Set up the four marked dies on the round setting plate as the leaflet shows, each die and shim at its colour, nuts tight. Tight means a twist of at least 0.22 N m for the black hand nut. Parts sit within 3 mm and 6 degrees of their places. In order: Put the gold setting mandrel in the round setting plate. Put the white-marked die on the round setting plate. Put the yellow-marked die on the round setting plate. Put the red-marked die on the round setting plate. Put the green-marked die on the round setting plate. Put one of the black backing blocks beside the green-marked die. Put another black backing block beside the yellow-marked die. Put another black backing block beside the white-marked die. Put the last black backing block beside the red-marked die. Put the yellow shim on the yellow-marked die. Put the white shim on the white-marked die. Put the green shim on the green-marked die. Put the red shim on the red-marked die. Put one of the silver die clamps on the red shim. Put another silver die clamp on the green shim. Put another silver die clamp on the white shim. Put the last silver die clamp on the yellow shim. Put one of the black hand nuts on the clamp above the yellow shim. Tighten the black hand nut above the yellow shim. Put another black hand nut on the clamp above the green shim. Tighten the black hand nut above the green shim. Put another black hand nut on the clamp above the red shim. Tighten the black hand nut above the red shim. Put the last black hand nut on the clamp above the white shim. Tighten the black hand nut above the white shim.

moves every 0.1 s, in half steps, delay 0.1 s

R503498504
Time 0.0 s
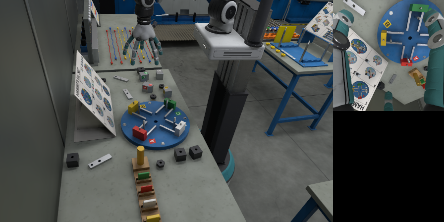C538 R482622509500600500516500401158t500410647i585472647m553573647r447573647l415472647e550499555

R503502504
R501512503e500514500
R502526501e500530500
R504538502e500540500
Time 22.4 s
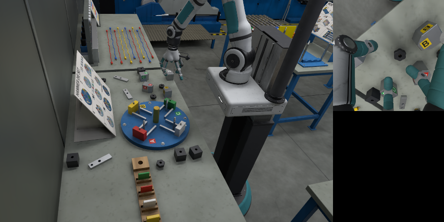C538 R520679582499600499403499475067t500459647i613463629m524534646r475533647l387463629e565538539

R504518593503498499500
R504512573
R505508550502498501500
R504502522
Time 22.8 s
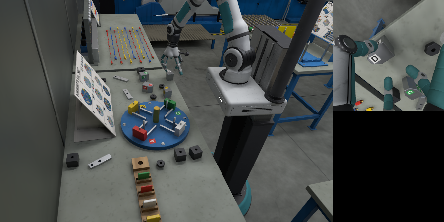C538 R520683600500600499403499474067t500459647i613463629m524534646r475533647l387463629e562543549

R502500505
R501498498
hold
hold
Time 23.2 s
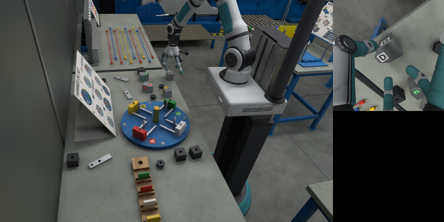C538 R521683602499600500404499473067t500459647i613463629m524534646r475533647l387463629e562544549

hold
hold
R502498496
hold
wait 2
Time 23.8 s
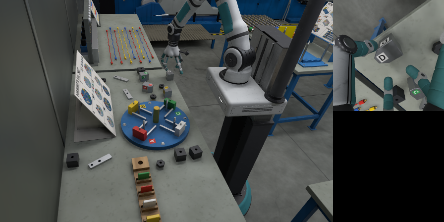C538 R521683602499600500404499473067t500459647i613463629m524534646r475533647l387463629e563543549

R496514495
R492530493499502497500
R494540494
R497540496
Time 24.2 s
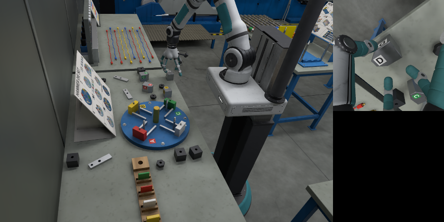C538 R519689601501600500403501474067t500459647i613463629m524534646r475533647l387463629e559547552

R501532498
R501522498
R501512498
hold
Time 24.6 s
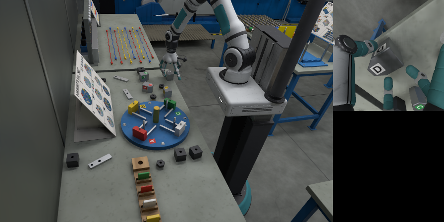C538 R519694601501600499403501474067t500459647i613463629m524534646r475533647l387463629e557550554

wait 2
Rt500503500m498497500r503497500
Rt500505500m497496500r503496500
Rt500505500r503496500
Rt500505500m497496500r503496500
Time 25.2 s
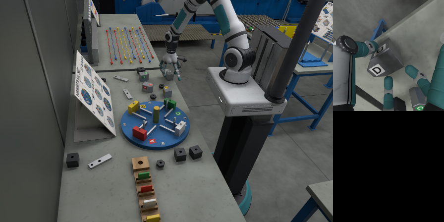C538 R519694601501600500403501474060t500462647i613463629m522531646r478531647l387463629e557550554

Rt500505500m497496500r503496500
Rt500505500m497496500r503496500
Rt500499500m497496500r503496500
Rt500499500m497496500r503496500
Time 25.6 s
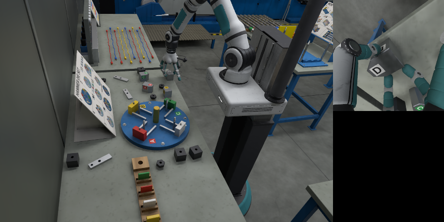C538 R519694601501600500403501474050t500466647i613463629m519526646r481526647l387463629e557550554

Rm497496500r503496500
Rm497496500r503495500
Rm497496500r501499500
Rt500511496i498501502m495493497r506492496l501501501
Rt500522490i494502505m491486491r511485490l504501503
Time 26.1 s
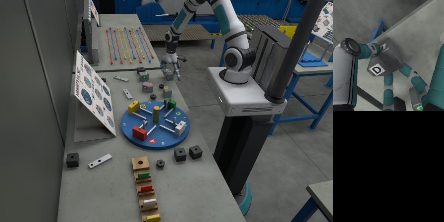C538 R519694601501600500403500474043t500466647i613463629m515522647r484523647l388463630e557550554

Rt500530484m487480486r514479486l506502506
R504486497t500528485i494502505l506502505
R502464496t500528485i494502505m490480488r510479488l506502505
R501438482502496501500i494502505m492479489r508479489l506502505
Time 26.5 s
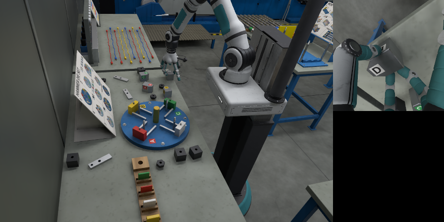C538 R519692601501600499403501474038t500468646i605466635m511522645r489521645l395466636e558548553

R498420458502492501500i494502504m493479489r506479489l506502504
R497420430500488500500i494502504m494479489r506478489l506502504
R498440408500484500500i493502504r505478489
R497462396500482500500i493502504m495478489l505502503
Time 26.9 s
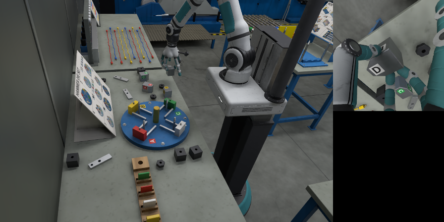C538 R519678587500600500406500466038t500468646i598468641m511521645r489521645l401468640e565538539

R497474392498482499500i493502504r505478489l505502503
R496476391498480499500i494502503r504477489l505502503
R496476391500480500500m496478489l504501502
R496474391499482502500
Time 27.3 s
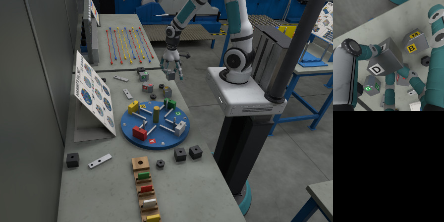C538 R518674563500600501412501453038t500467646i590471644m512521645r489521645l407470644e570532526

R497474392497480501500
R497474392498480499500m497477489r502477489l502501501
R496474391500480500500
R496474391499482502500
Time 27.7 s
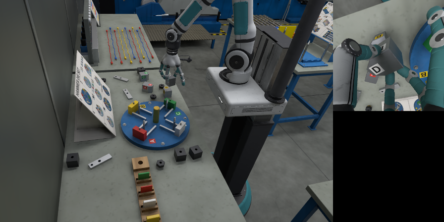C538 R517669539500600501420501441038t500467646i590471645m512521645r488520645l409471645e578528515

R496476393497482501500m499478489r501477489l502500500
R496476393498480499500
R495474392498480499500
R495474392497480501500t500529484m500477490r500477489
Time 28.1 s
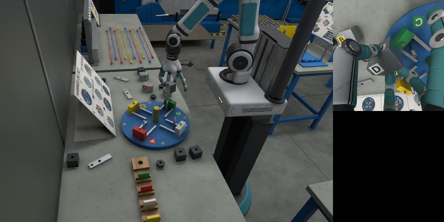C538 R517665516500600501429501430038t500467646i590471645m512521645r488520645l411471645e585527509

R495474392497480501500
R495474392498480499500
R493474391498480499500m501477490r499477490
R494476394497482501500
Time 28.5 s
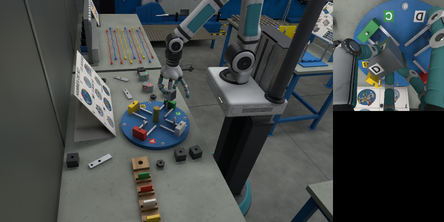C538 R516661492500600501440501420038t500467646i590471645m512520645r488520645l411471645e587527507

R494480399497482501500
R495492420498486499500m502477490r498477490
R496512452498492499500
R497518480497496501500m503477490r497477490
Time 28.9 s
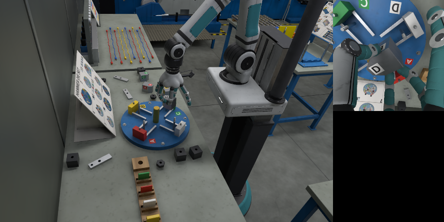C538 R515661474500600501448501414038t500467646i590471645m513520645r488520645l411471645e583528503

R499508497
Rr496477491
hold
Rm504478491r495477491
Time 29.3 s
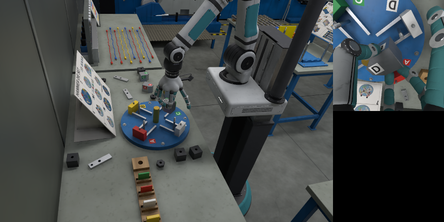C538 R515663474500600500449500414038t500466646i590471645m513520645r487520646l411471645e581528503

hold
hold
R502494505
Rm505477491r495477490
hold
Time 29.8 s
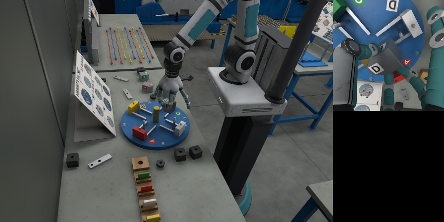C538 R515663474500600500449500414038t500466646i590471645m513520645r487519646l411471645e581528503

hold
Ri511496493m505478491r494477491l487496492
Ri513496492l485496491
Ri513496492r495478491l485496491
Rt500531483i512496491l487496490
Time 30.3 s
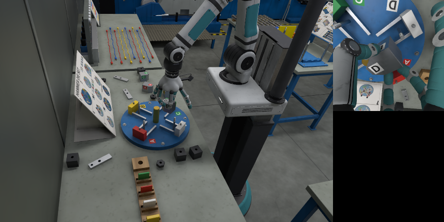C538 R515663474500600500449500414038t500466646i600467639m514520645r486519646l400467638e581528503

Ri510497492m504478491r496478490l491497492
hold
Ri504499496
Rr497477490
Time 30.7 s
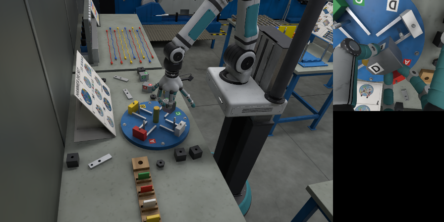C538 R515663474500600500449500414039t500466646i610464631m514520645r486519646l391465631e581528503

hold
hold
R497498501504498505500
R496508500507498508500
R494530499507498508500
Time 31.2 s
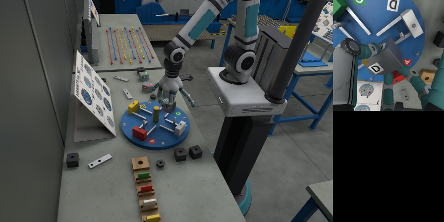C538 R515664474498600501450500414038t500466646i611464630m514520645r486519646l391465631e580528502

R496548500505498507500
R497558501
R501556503
R502542505
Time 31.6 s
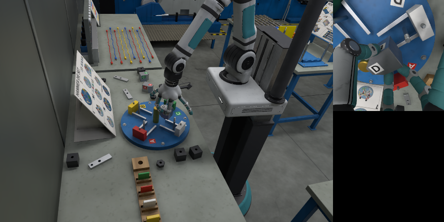C538 R513676473494600504450501413038t500466646i611464630m514520645r486519646l391465631e570531496

R503526504
R504508502
hold
R501492503
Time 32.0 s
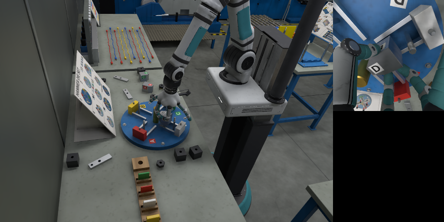C538 R513682474494600504450500413039t500466646i611464630m514520645r486519646l391465631e566533495

hold
hold
R498498504
R495500504
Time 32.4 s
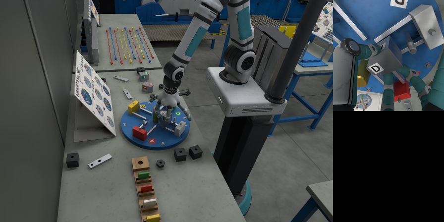C538 R513682474494600504450500413039t500466646i611464630m514520645r486519646l391465631e565533495

R495502504
R498504504
R501504503
R503504504
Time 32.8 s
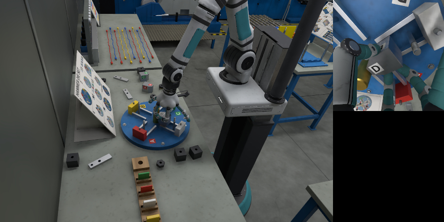C538 R512684474494600504450500413039t500466646i611464630m514520645r486519646l391465631e563534494

R504504502
R504504502
R501504503
R501504503
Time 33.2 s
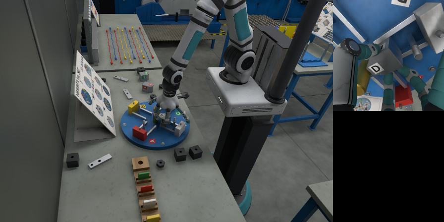C538 R512687474494600504450500413039t500466646i611464630m514520645r486519646l391465631e561535493

R500502504
R498498504
R498496504
R500496504
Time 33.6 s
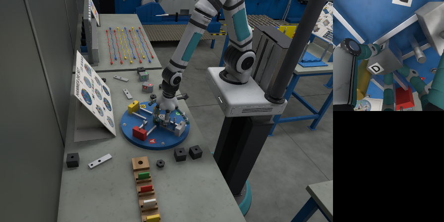C538 R512688474494600504450500413039t500466646i611464630m514520645r486519646l391465631e559536492

hold
hold
Rt500496500m505506500r495506500
Rt500485500m504506499r496506499
Rt500484499m504506499r496506499
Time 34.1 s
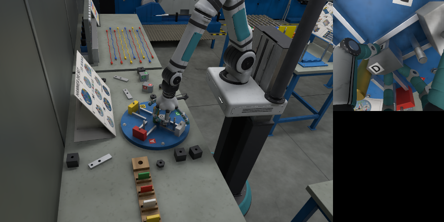C538 R511688475494600504450500413047t500461646i611464630m517523645r483522645l391465631e559536492

R502502501t500487499m503505500r497505500
R502504501t500501500m501501501r499502501
Rt500506501m500499502r500500502
Rt500507501
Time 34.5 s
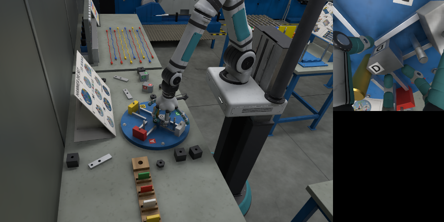C538 R511688474494600504450501413058t500454646i611464630m519526646r481526646l391465631e559536492

Rr501498501
hold
hold
hold
R504476502t500504500i499500502m504506500r496507500l500500501
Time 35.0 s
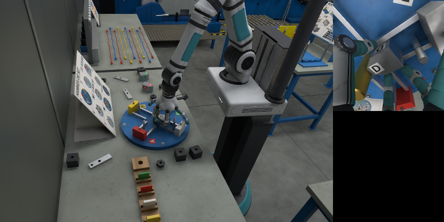C538 R511688475494600504450501413053t500457647i611464630m518525646r482524647l391465631e559536492

R503450504t500501500m506509500r493509500
R501424514500504500500t500499500i500500501m506509500r494509500
R501414532498508499500i502499499l499499499
R501430562498514499500l498499498
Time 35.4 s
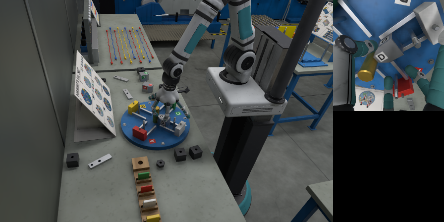C538 R511674477494600504448500415068t500458647i612464630m524534646r476534647l390464631e572530499

R499458590496520498500
R497490606497524496500i501500499l498500499
R498512608499526497500
R503524608499526497500l499500500
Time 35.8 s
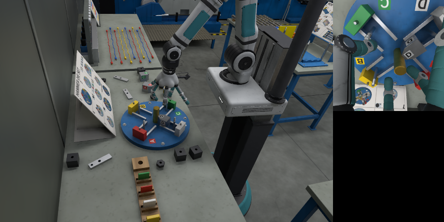C538 R511670498496600502434499425069t500457647i611464631m525535646r475534647l387464629e577528506

R504526609498526499500
R508526611498528499500
R511526610501526498500
R512526609501526498500
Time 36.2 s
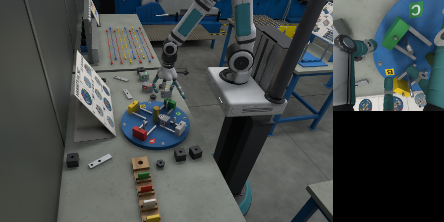C538 R512676522497600501421498439069t500457647i611464631m525535646r475534647l388464630e571530512

R513526607499526497500
R514526603499526497500
R513524598501524498500
R513518577501518498500
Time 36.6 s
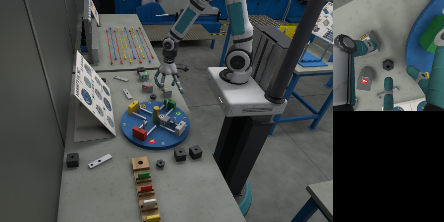C538 R514681544499600499411499455069t500457647i611464631m525535646r475534647l388464630e565533522

R508512552501512498500
R505506525503506499500
R502502508
hold
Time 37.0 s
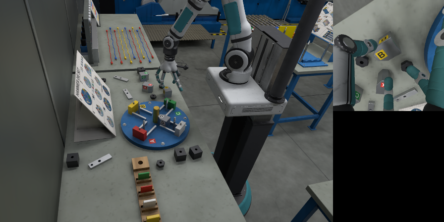C538 R515683551500600500408500460069t500457647i611464631m525535646r475534647l388464630e563534525

hold
hold
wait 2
R501500498
hold
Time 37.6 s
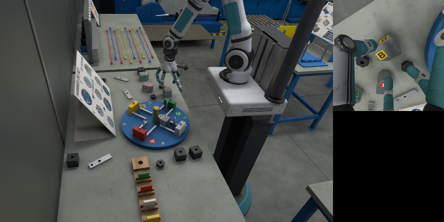C538 R515683551500600500408500460069t500457647i611464631m525535646r475534647l388464630e563534525

hold
hold
R504516497500504500500
R503532495500508500500
R502540496500506500500
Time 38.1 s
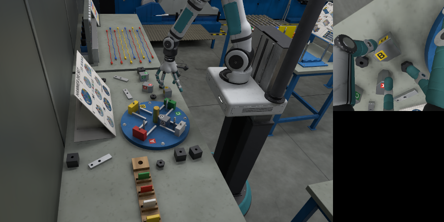C538 R515685550500600500407500462069t500457647i611464631m525535646r475534647l388464630e560536526

R500540500500504500500
R502534501
R503524499
R503510499
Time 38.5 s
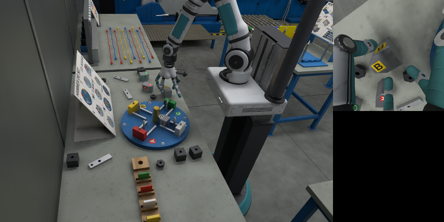C538 R515693550500600500406500465069t500457647i611464631m525535646r475534647l388464630e554539530

hold
hold
Rt500502500m499499500r501498500
R502500501t500505500m497496500r503495500
Rt500505500
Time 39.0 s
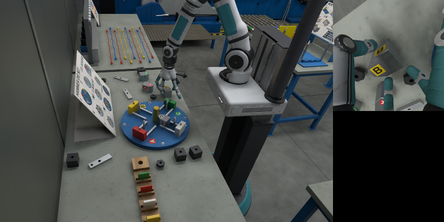C538 R515694550500600500407500465068t500458647i611464631m525534646r476534647l388464630e554540530

Rt500505500m497496500r503495500
Rt500505500m497496500r504495500
Rt500505500m497496500r504495500
Rt500505500m497496500r504495500
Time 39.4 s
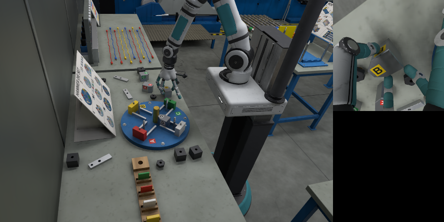C538 R515694550500600500407500465054t500465647i611464631m521529646r480528647l388464630e554540530

Rt500505500m497496500r504495500
Rt500500499m497496500r504495500
Rt500499499m497496500r501499499
R501500498m497496500
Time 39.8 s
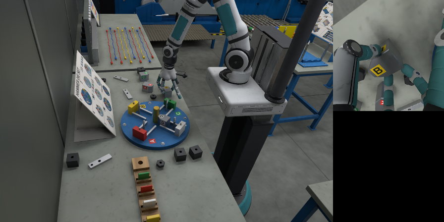C538 R515694550500600500407500465046t500467647i611464631m518525647r483524648l388464630e554540530

Rt500502500m500499500r502497499
Rt500513495i499500500m496493496r508489495l501500501
Rt500523489i497501503m490485491r513481490l504501503
R502496501t500529484i495502505m487480487r515477486l507502506
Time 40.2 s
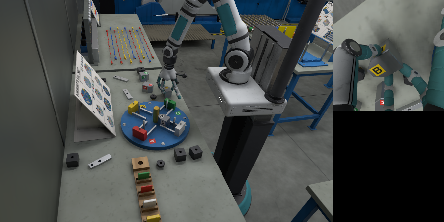C538 R515695550500600500407500464041t500468646i609465633m515523646r486523646l389464631e554540530

R501476498i494502504r512477486l506502505
R500452496500506500500i494502504m491481489r510477487l506502505
R493426480500526500500i494502504m494481490r507478488l506502505
R484412462500548500500i494502504r507477488l506502504
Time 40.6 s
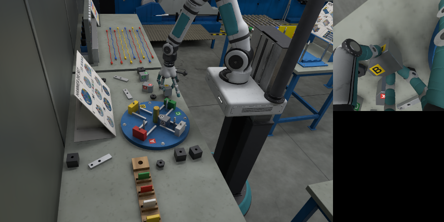C538 R515686548500600500404500473038t500468646i601467638m512522644r489522646l397467637e560535526

R474428447500564500500i493502504r506477488
R469456440500576500500i493502504m495480491l503501502
R468472437500580500500i494502503r505476488l505501503
R470474438500580500500i494502503m496479490
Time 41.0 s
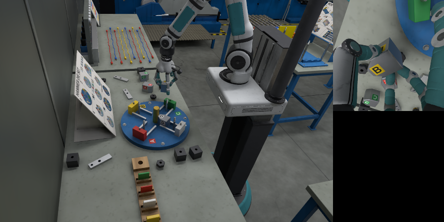C538 R509676535500600500403500526038t500468646i594470643m512522645r489522646l402468641e567532517

R471474436500580500500
R469474435499582502500m497479490r504476488l502501501
R469472435499584502500
R469472435500584500500m498479490r503475488l502501501
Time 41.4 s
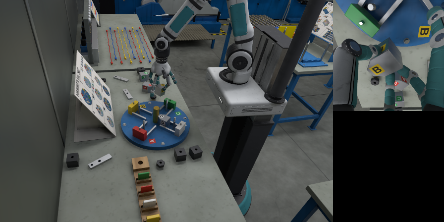C538 R502672521500600501436500577038t500468646i590471645m512521645r489521646l406469643e567531512

R470474434500584500500
R470474434497584501500m499479490r502475488l502501501
R469474435497582501500
R469472435499582502500m500479490r501475488
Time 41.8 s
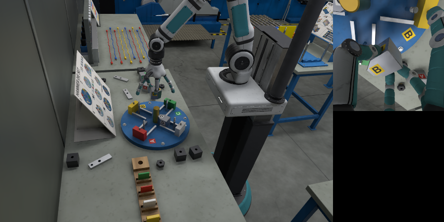C538 R495667506500600500494500600038t500468646i590471645m512521645r488521646l408470644e566531508

R471474436500582500500
R475476445498572499500m501479491r500475489l502500500
R481480460497554501500
R488484475499534502500t500529484m502479491r499475489l502501501
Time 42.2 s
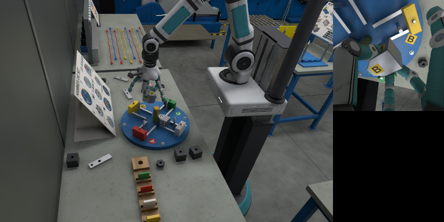C538 R490663494500600500545500589038t500467646i590471645m512521645r488521646l410471645e564532504

R497490489499516502500
hold
Rm503479492r498476489
hold
